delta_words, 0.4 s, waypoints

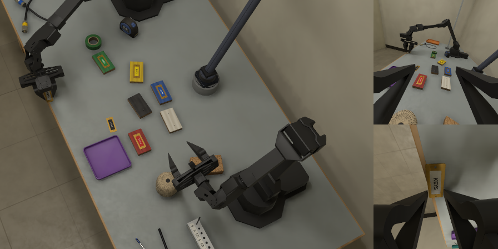R -324 1589 920, 17 93 -33, 92 -4 38, 25. L 132 1394 640, -51 16 84, 83 -17 54, 66. Camera 1603, 10 88 46, 99 -11 0

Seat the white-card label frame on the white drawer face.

R left 1 near 2 tipaway 0 close 5 L right 0
